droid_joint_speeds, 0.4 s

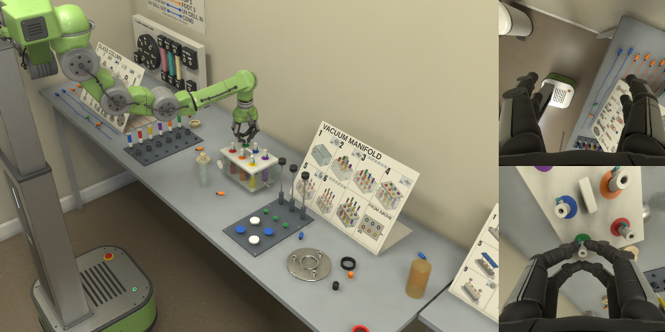R joints 13 30 26 45 142 123 -35, 625 -306 140, 5 7 -100, -94 35 -2, 2, tips 18 -8 144, 18 10 145, -18 4 143, -18 -4 143. L joints 85 10 77 29 113 156 -133, 119 687 284, 0 -1 -100, 95 32 0, 126, tips 18 74 147, 18 -74 147, -18 -74 147, -18 74 147. Torso joints 791. Base. Camera -418 -1652 1204, 51 64 -58, 78 -62 0

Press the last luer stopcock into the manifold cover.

[0.00, 0.01, 0.07, -0.01, -0.07, 0.11, -0.06, 1.00, -0.001, -0.059, 0.050, 0.000, 0.080, 0.081, 0.000, 0.067, 0.068, 0.000, -0.068, 0.068, 0.01, 0.01, -0.01, 0.00, 0.01, 0.00, 0.00, 0.00, 0.000, 0.000, 0.000, 0.000, 0.000, 0.000, 0.000, 0.000, 0.000, 0.000, 0.000, 0.000, 0.000, 0.000, 0.000, 0.000]
